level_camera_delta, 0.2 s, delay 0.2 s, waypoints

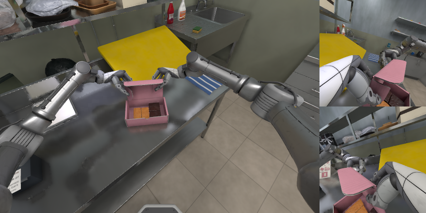R -32 482 562, -65 61 -45, -64 -11 76, 10, tips 15 27 133, 25 56 135, 7 50 133, -10 45 62. L -141 481 547, 73 61 -32, -47 10 -88, 26, tips 12 -9 134, 18 -56 134, 7 -47 73, -11 -45 65. Base. Head 0 49. Camera 1479, 0 75 66, 100 0 0

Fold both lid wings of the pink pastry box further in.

R500501499501499500490t498513497i498490496m498493496r499501499 L500500501501500500484t500487499i502510498m500499499r500500500 B500500500 E501500
